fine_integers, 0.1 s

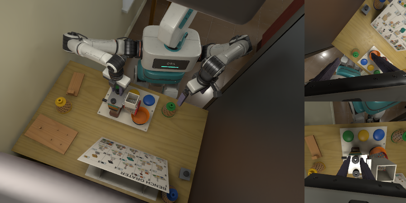R 307 -294 206, 0 0 -100, 52 86 0, 37. L 400 60 359, 0 0 -100, 50 -87 0, 128. Base. Camera 790 -242 1171, -40 13 -91, 2 99 13
30730,-29430,20582,8421,30251,16,3747,40024,6034,35884,30326,8147,-26,12800,0,0,0

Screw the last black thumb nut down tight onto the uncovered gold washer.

30726,-29401,20599,3504,31205,23,3747,40029,6029,35879,30326,8148,-28,12800,7,-11,-1
